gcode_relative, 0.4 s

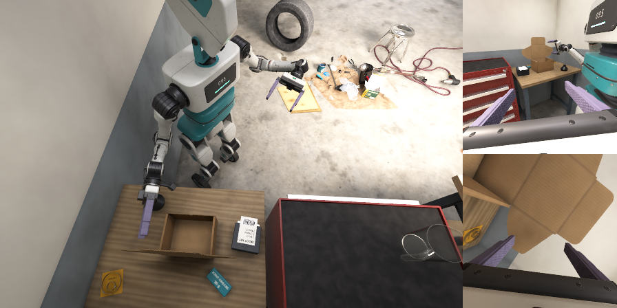R 317 -651 253, 63 -78 -3, 36 26 90, 128. L 343 221 218, 12 -97 -20, -98 -15 13, 128. Base. Camera 656 -516 1058, -33 36 -88, 77 64 -3

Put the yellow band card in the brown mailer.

T1 G91 G1 X-49.5 Y-25.5 Z44.7 A-38.1 B20.3 C-18.5 S128.0
